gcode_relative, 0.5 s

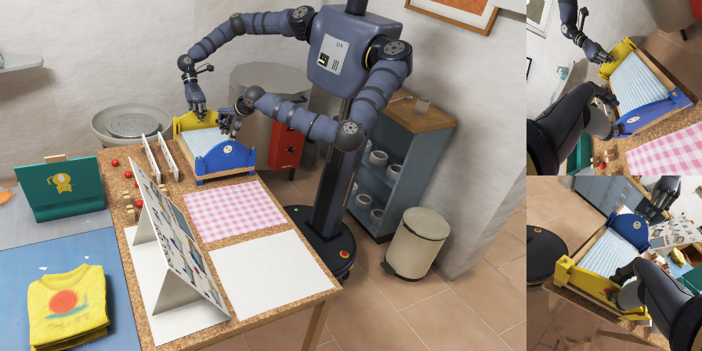R 453 -366 118, -4 5 -100, 15 99 5, 2, tips 16 36 124, 25 54 125, 6 53 125, -10 38 59, -21 38 54. L 505 -60 197, 24 -6 -97, 14 99 -3, 36, tips 15 -21 124, 23 -72 126, 6 -72 125, -10 -40 66, -22 -39 60. Base. Camera 1133 907 859, -52 -62 -58, -81 58 11

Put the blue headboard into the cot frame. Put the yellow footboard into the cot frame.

T1 G91 G1 X0.0 Y0.7 Z-2.8 A0.0 B0.0 C0.0 S0.0
T2 G91 G1 X0.0 Y0.0 Z0.0 A0.0 B0.0 C0.0 S36.0
